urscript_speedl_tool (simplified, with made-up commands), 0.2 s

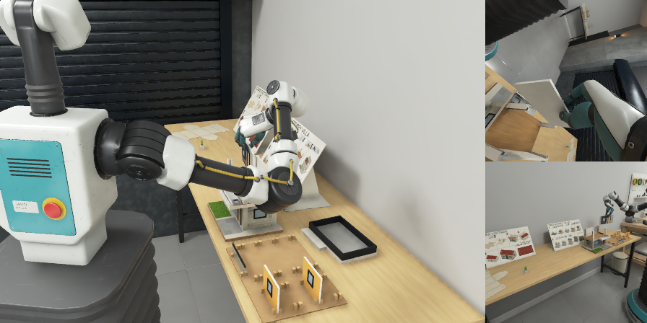R 17 460 1241, -16 82 55, -98 -6 -20, 0, tips 15 39 124, 24 54 126, 7 55 125, -10 43 55, -22 42 51. Base. Camera 788, 0 38 92, 100 0 0

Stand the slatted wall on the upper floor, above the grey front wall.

speedl(in_tool([-0.007, -0.004, 0.010, 0.00, 0.01, 0.00]), a=5)
rq_move(255)
set_thumb([0.000, 0.000, 0.000])
set_index([0.000, 0.000, 0.000])
set_middle([0.000, 0.000, 0.000])
set_ring([0.000, 0.000, 0.000])
set_little([0.000, 0.000, 0.000])
set_base([0.169, -0.013, 0.27])
